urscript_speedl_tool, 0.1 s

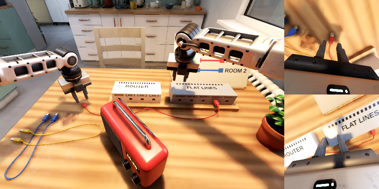R 165 323 486, 12 93 34, 97 -3 -25, 34. L -281 413 455, -6 100 7, 77 0 63, 32. Base. Camera 1224, 0 65 76, 100 0 0

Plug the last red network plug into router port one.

speedl(in_tool([0.000, 0.000, 0.000, 0.00, 0.00, 0.00]), a=5) # right
rq_move(177) # right
speedl(in_tool([0.007, 0.001, -0.009, 0.00, -0.28, -0.02]), a=5) # left
rq_move(181) # left
set_base([0.000, 0.000, 0.00])
